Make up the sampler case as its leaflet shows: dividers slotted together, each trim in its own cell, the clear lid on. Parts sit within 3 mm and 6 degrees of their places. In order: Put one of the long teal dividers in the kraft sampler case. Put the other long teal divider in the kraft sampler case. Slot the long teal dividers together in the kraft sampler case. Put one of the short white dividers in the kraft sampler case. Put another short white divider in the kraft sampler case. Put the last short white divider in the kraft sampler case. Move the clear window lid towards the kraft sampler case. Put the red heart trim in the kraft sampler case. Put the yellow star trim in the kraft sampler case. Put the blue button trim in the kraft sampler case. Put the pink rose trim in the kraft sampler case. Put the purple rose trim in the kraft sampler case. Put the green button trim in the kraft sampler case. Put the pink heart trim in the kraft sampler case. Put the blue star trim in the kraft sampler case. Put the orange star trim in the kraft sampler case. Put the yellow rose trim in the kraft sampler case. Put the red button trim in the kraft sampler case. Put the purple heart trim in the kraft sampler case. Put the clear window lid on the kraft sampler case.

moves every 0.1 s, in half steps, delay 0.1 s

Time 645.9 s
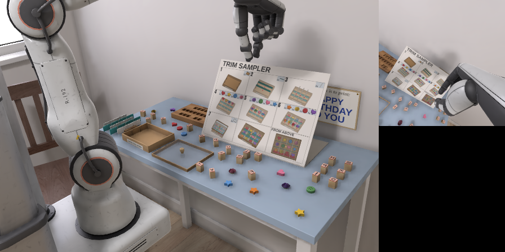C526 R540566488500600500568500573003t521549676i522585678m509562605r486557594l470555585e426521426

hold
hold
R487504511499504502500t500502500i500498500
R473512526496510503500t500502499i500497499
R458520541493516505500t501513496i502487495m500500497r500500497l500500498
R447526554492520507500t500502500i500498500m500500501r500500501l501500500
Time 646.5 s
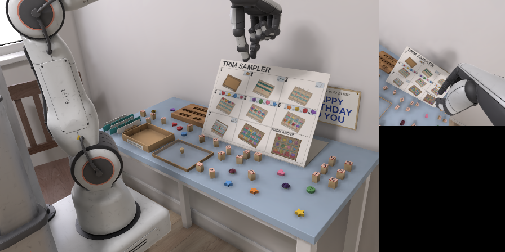C526 R536568492499600498572502569000t522551676i523582678m509562605r486557593l470555585e424521424

R435534568490524506500t501508498i501493498m500500499r500500499l500500499
R424540577490530506500t502517494i503484494m500500496r500501496l500501497
R415544577493532505500t499496502i499504502m500500501r500500501l500500501
R410546573497532505500t499495502i499505502m500500501r500500501l501500500
R408546569499534502500t499497501i499503501m500500499r500500499l501500499
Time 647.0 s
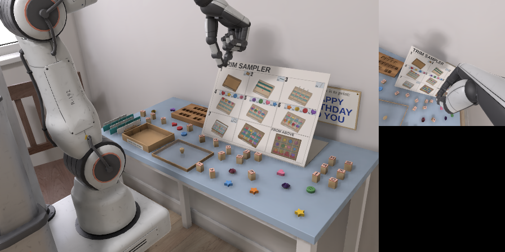C526 R513580513491599492589511544000t521555676i523579678m509562604r486557593l470556584e426521419

R407546566500532500500t500497501i500503501m500500501r500500501l500500501
R407548566501532498500t500498501
R407550566500532500500
R410552568498532499500
R412552569496534498500
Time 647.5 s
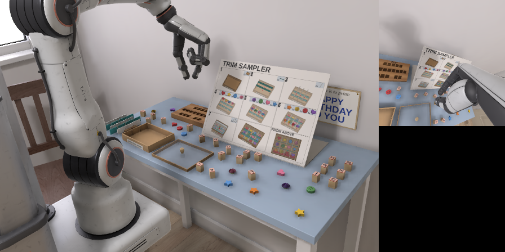C526 R490592529492600495598509518000t521552677i523582679m509562605r486557593l470555584e434520426

R411554571496536500500
R414554570496536500500i499499500
R412558569496534498500
R412558569497534496500i500499500
R410558568497536496500
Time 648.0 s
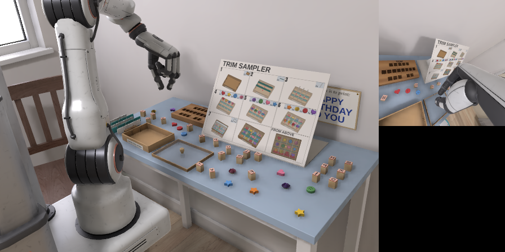C526 R463608551495600494598504481000t521552677i522581679m509562605r486557593l470555585e435524455

R412558565497536496500
R415560564499534497500
R415562564499534497500
R414562561501534498500
R412562560503534499500
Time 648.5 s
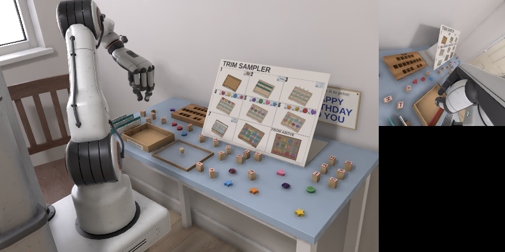C526 R441623567499600493588498453000t521552677i523581679m509562605r486557593l470555585e425541486

R414562557504532500500
R418564554504530500500
R429556546506528501500
R441548539508522502500
R458534528508516502500
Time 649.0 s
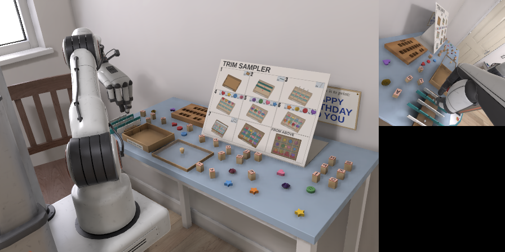C526 R419639582501600496571497429000t521552677i523581679m509562605r486557593l470555585e416567505

R470524518508510502500
R486510509505506503500
hold
hold
hold
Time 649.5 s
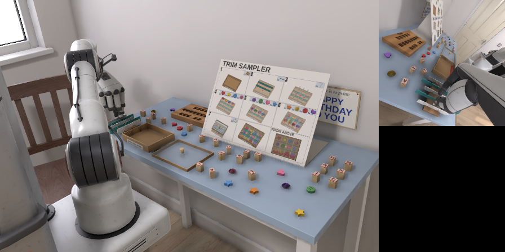C526 R413644585501600500565499424000t521552677i523581679m509562605r486557593l470555585e414572508

hold
R501498498
R499500497
R493506496499498502500
R491510495
R496514495
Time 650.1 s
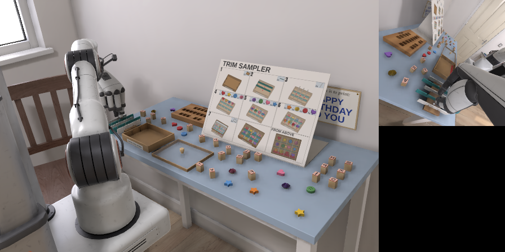C526 R412645585500600500566500425000t521552677i523581679m509562605r486557593l470555585e414573508

R500516496
R501516498
R501512498
R501508498
R502506496
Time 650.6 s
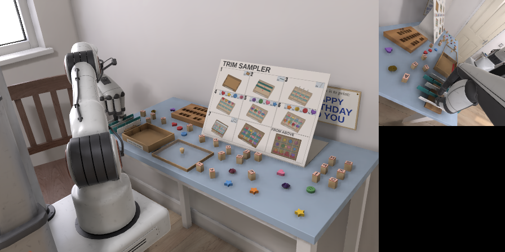C526 R412649585500600500566500425000t521553677i523581679m509562605r486557593l470555585e414573508

R501502498502498501500
hold
R499498497500500500500
Rt500498500i500501499
hold
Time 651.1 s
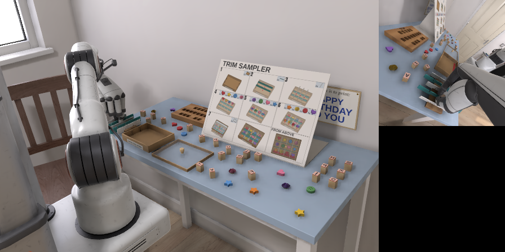C526 R412650585500600500566500425000t521554676i523580679m509562605r486557593l470555585e414573508

Rt500503500i500495500
Ri500498501
Ri501496500
R502498496t500504500i501495499
Rt500502499
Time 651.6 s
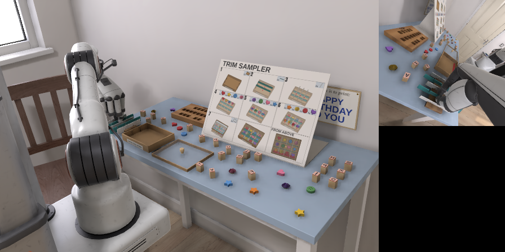C526 R412650585500600500566500425000t522557677i523577679m509562605r486557593l470555585e414573508

Rt501506498i501492497m500500496r500501497l501501497
R501496498t501509496i502490496r500500496l501501496
R501492498t501509497i501491497m500500495r500500496
R500486496m500500495r500500496l501501496
R500480496r499500496
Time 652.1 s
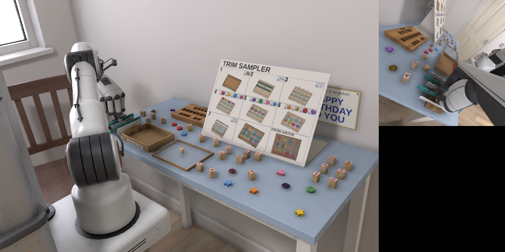C526 R412649585500600500566500425000t522557676i523576678m509562600r486557589l470557581e414573508

R499472497t501509497m500500496r499501496l500501497
R501466498m500500496r500501496l500500497
R503464495500496500500m500500496r500501496l500501497
R511472488498486499500m500500496r500501496l500501497
R518482478496476498500m500501496l500501497
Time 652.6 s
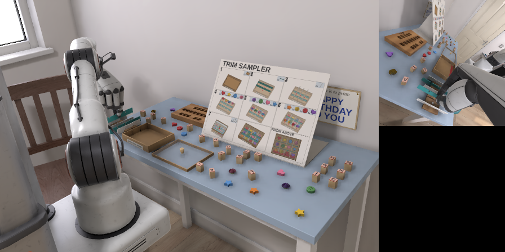C526 R412641585499600500568500427000t522557676i523575678m509562593r486558583l469558575e414568506

R526492468495464497500r499502498
R529496461495456497500
R532498456496452500500
R537496451498450499500m500501499r500502499l500501499
R538496448498446499500
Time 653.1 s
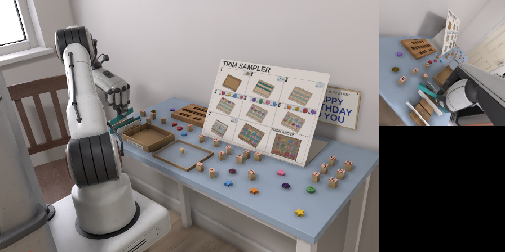C526 R420640576501600496591497458000t522557676i523575678m509563590r485560580l469559573e417547490

R538496445498444499500
R541496443501442498500
R545496435502438496500
R547494432500434496500
R545494431501432494500
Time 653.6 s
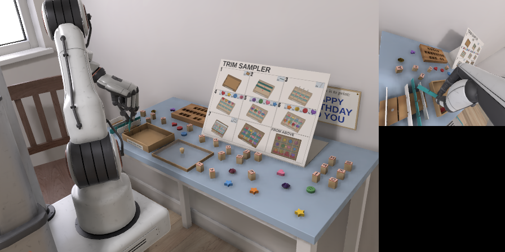C526 R432640560505600497599496513000t522557676i523575678m509564589r486562580l468560572e425527462

R544494433504436493500
R538494441505446491500
R529496454503458490500
R518506469500472491500
R513512480498482495500
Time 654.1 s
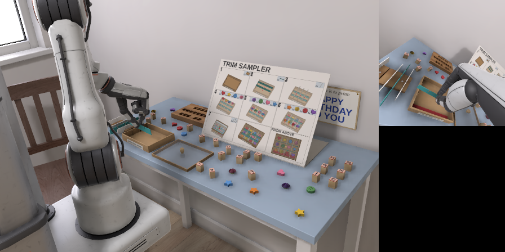C526 R442639546512599503579488560000t522557676i523575678m509564589r486562580l468560572e433521437

R507508490499492497500
hold
hold
R501498498
hold
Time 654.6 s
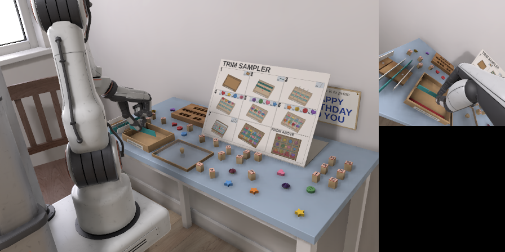C526 R443641544514599504575487565000t522557676i523575678m509564589r486562580l468560572e433521436

R502496496
hold
hold
hold
R503500499496500503500
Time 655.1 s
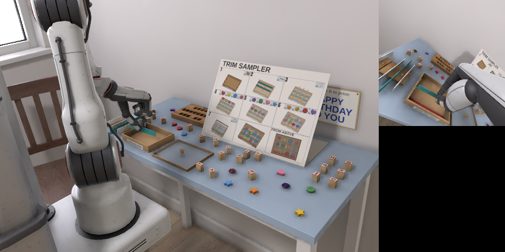C526 R443641544514599504575487565000t522557676i523575678m509564589r486562580l468560572e433521436

R506504501490500506500
R507508504486500510500
R504510505487502511500
R504506502
R504504502499504502500
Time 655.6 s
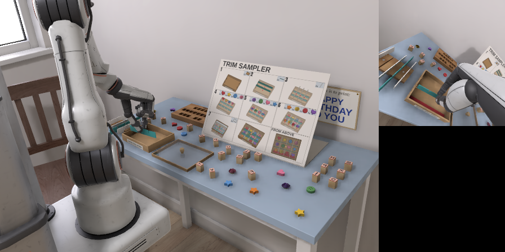C526 R444643545507600494576499565000t522557676i523575678m509564589r486562580l468560572e433521439

R504504500500504500500
R503506499500504500500
R503504499500504500500
R502504501500504500500
R499502502502502501500
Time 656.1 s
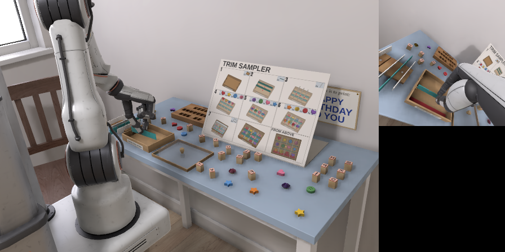C526 R444645545506600493579499562000t522557676i523575678m509564589r486562580l468560572e433521442

R496502500502498501500
R498502499503498504500
R501502498504498505500
R503502495506500505500
R503502495504500505500
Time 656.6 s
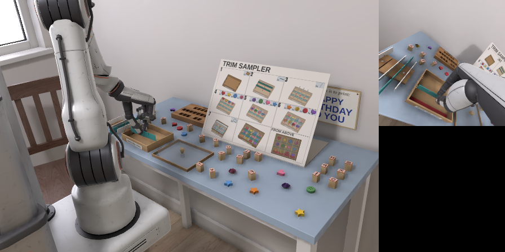C526 R444646545503600496578500562000t522557676i523575678m509564589r486562580l468560572e433521440

R504502497504498502500
R504502497504496502500
R504502497504496505500
hold
R503500499
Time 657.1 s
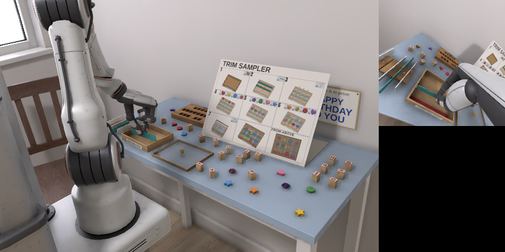C526 R444646545500600499577500564000t522557676i523575678m509564589r486562580l468560572e434521438

R501500498502502501500
hold
hold
hold
R501494498
R501486498
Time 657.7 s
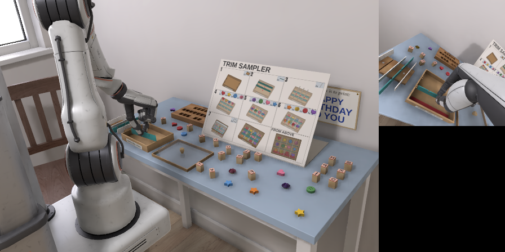C526 R444646545500600500577500564000t522557676i523575678m509564589r486562580l468560572e434521438

R501480498
R501480498
R501482498
R501484498
hold
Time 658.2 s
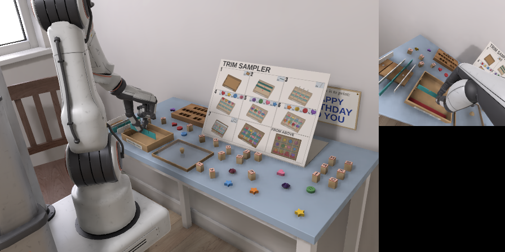C526 R444642545500600500577500564000t522557676i523575678m509564589r486562580l468560572e434520435

hold
hold
hold
R496500500499496497500
R493502501499494493500
R494504499499496493500
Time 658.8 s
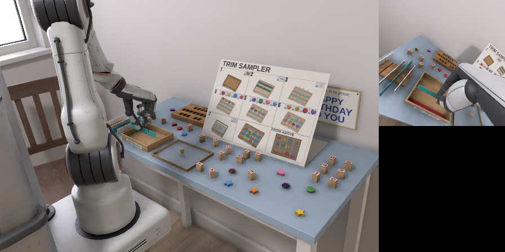C526 R443642545502600500576499565000t522557676i523575678m509564589r486562580l468560572e434521436

R496504498
R501502498
hold
hold
Rt502509497
hold
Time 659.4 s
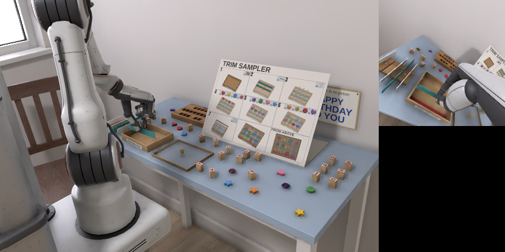C526 R443643545504600499575497566000t522557676i523575678m509564589r486562580l468560572e434521436

R501500498500498500500
hold
R501502498500500500500
R503504499500504500500
R503506499
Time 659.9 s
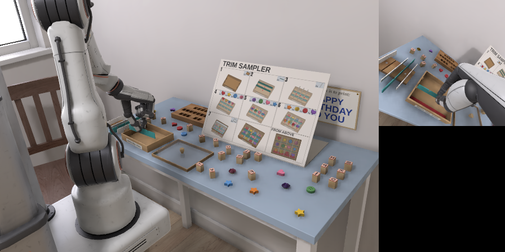C526 R443643545504600499575497566000t522557676i523575678m509564589r486562580l468560572e434521437

R502504501500504500500
R503504499500506500500
R503504499
R500504500
R497502501502498501500
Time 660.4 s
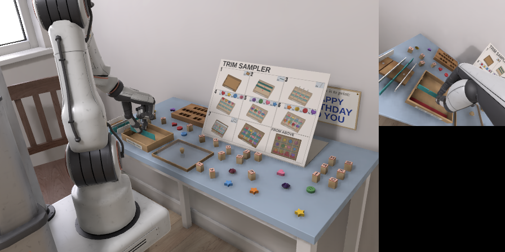C526 R443645546504600499578497563000t522557676i523575678m509564589r486562580l468560572e433521439

R498502499503498504500
R502502496504500505500
R502502496506500505500
R502502496506498505500
R504502497
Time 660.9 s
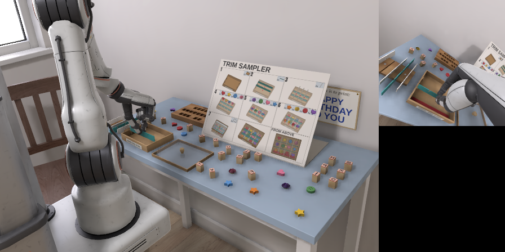C526 R443646546501600503577498564000t522557676i523575678m509564589r486562580l468560572e434521437

R504502497504498502500
R503502499504496502500
R503502499503496504500
R504500497503500504500
R502500496504502502500
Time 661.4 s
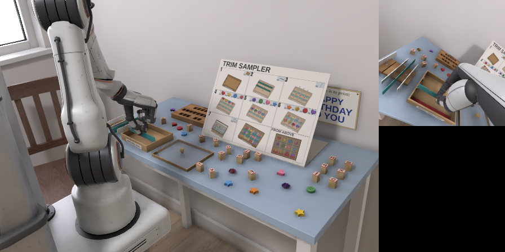C526 R443647546498600505575498566000t522557676i523575678m509564589r486562580l468560572e434521436

hold
hold
hold
R501492498
R501486498
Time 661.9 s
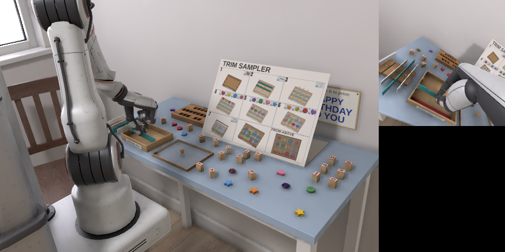C526 R443646546497600506576498565000t522557676i523575678m509564589r486562580l468560572e434520435

R501480498
R501480498
R500480500
R501486498
R501492498
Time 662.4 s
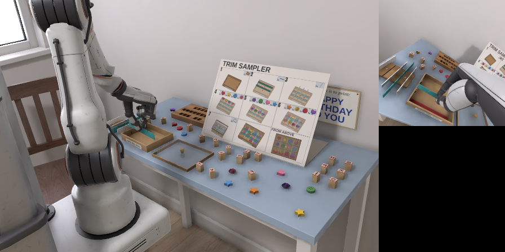C526 R443641546498600506576498565000t522557676i523575678m509564589r486562580l468560572e435520432

hold
hold
hold
R498500499492502494500
R496500500485502485500
R494500503483500485500
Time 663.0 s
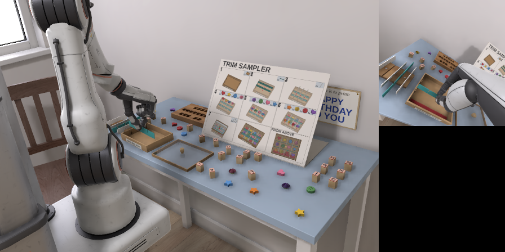C526 R443641546501600503576498564000t522557676i523575678m509564589r486562580l468560572e434521435

R495500502485500485500
R498498499489500490500
hold
hold
R501500498
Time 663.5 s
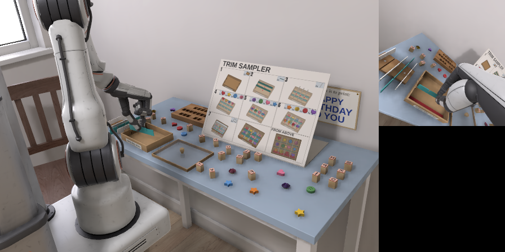C526 R442641545510599493576497565000t522557676i523575678m509564589r486562580l468560572e432521441

hold
hold
hold
R500500500
hold
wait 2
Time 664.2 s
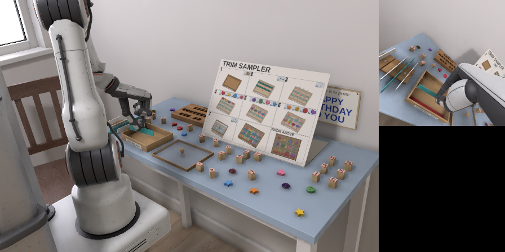C526 R442642546510599493576497565000t522557676i523575678m509564589r486562580l468560572e432521441

R502500496502500501500
R502506496504498502500
R502508496504498502500
R503506499504502502500
R503506499502504501500
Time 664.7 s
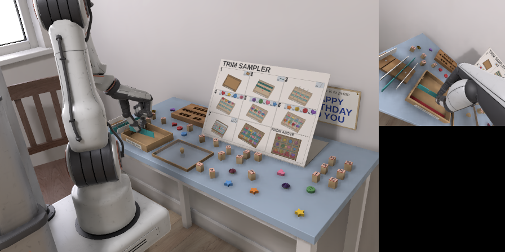C526 R442643546509600496576496565000t522557676i523575678m509564589r486562580l468560572e433521441

R503506499500504500500
R502504501500504500500
R504504502500506500500
R502504501
R497502501500500500500
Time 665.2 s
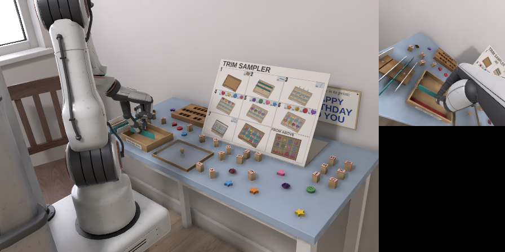C526 R443645546509600495579496562000t522557676i523575678m509564589r486562580l468560572e432521443

R496500500502498501500
R499502497504498505500
R502502496506498505500
R503502495504500505500
R502502496504500505500
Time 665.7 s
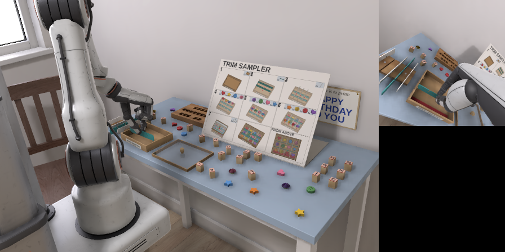C526 R442646546506600498578497563000t522557676i523575678m509564589r486562580l468560572e432521442

R504502497505498503500
R505502498504496502500
R505502498503496504500
hold
R502500496504500502500
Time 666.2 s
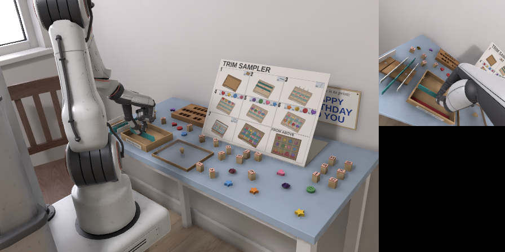C526 R443647546503600501576497564000t522557676i523575678m509564589r486562580l468560572e433521440

R499500497502502501500
hold
hold
hold
R501492498
R501486498
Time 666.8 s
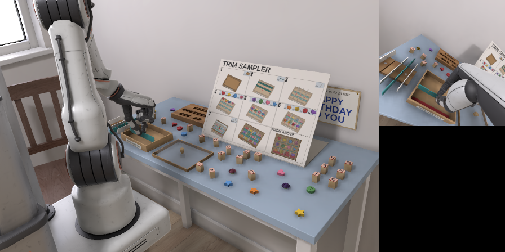C526 R443646546503600502577497564000t522557676i523575678m509564589r486562580l468560572e433521439

R501480498
R501478498
R503480499
R503486499
R501492498
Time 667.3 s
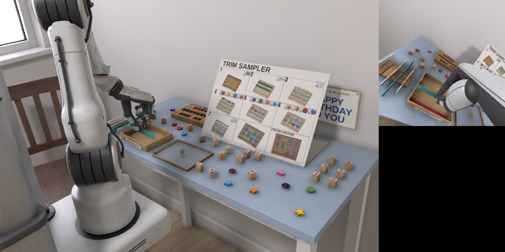C526 R443642546503600502577497564000t522557676i523575678m509564589r486562580l468560572e434521436

hold
hold
hold
R498498499494502495500
R496498500487504486500
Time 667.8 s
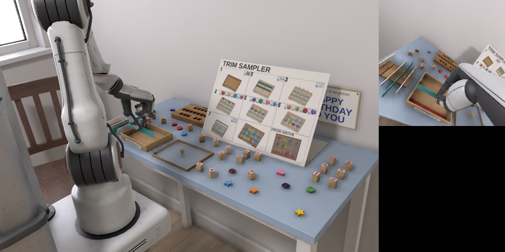C526 R443641546504600500577497563000t522557676i523575678m509564589r486562580l468560572e433521437

R496498500486504484500
R496500500485504485500
hold
hold
R502498496500500500500
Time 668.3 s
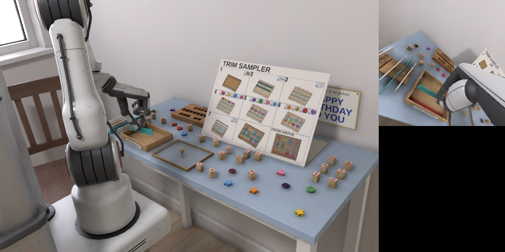C526 R442641546514599490579495561000t522557676i523575678m509564589r486562580l468560572e431522445

hold
hold
R501504498
R501508498503498499500
R501510498
R503506499502502501500
